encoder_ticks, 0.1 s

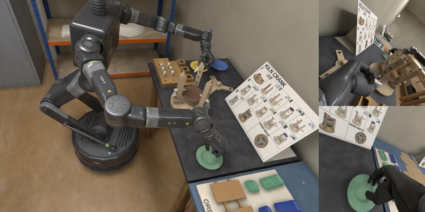R joints 84 56 -78 66 71 -55 24, 643 -444 868, -1 4 -100, 99 -17 -2, 20, tips 15 29 125, 24 64 125, 6 64 125, -10 41 66, -21 39 59. L joints 72 30 -61 52 133 -71 3, 584 89 928, -55 -77 -31, -83 53 16, 8, tips 16 -35 124, 24 -59 125, 6 -58 125, -10 -42 56, -22 -42 51. Torso joints 234. Base. Camera 381 -988 1669, 0 69 -73, 99 12 11
2999,2681,1162,2804,2855,1423,2326,20,15,29,125,24,64,125,6,64,125,-10,41,66,-21,39,59,2865,2392,1353,2644,3563,1244,2086,8,16,-35,124,24,-59,125,6,-58,125,-10,-42,56,-22,-42,51,234,0,0,2048

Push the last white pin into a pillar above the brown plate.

2998,2682,1153,2813,2822,1432,2344,20,14,29,125,24,64,125,6,63,125,-10,41,66,-21,39,59,2811,2453,1322,2810,3581,1456,2346,0,16,-43,122,23,-53,124,6,-54,123,-10,-43,56,-21,-42,51,234,0,0,2048
